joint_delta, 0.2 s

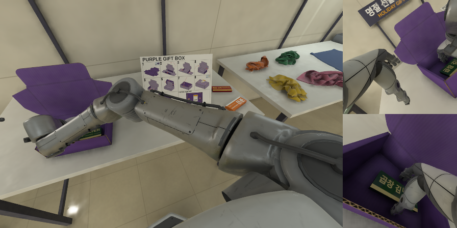R joints 90 -5 -102 58 60 -77 105, 688 183 821, -1 -14 -99, 97 -25 2, 94, tips 10 -4 134, 25 106 136, 7 106 135, -11 106 131. L joints 17 68 -14 109 67 -32 5, 685 417 970, 45 -22 -87, -78 37 -50, 104, tips 9 11 133, 25 -113 135, 6 -113 136, -12 -113 132. Torso joints 687. Base. Head -27 46. Camera 127 -33 1386, 61 -32 -72, -46 -89 0

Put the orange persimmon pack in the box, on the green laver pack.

R523551536578495489517501t500500500i500499500m500499500r500499500 L500500500501498499501500t500500500i500500500m500500500r500500500 B500500500 E501500
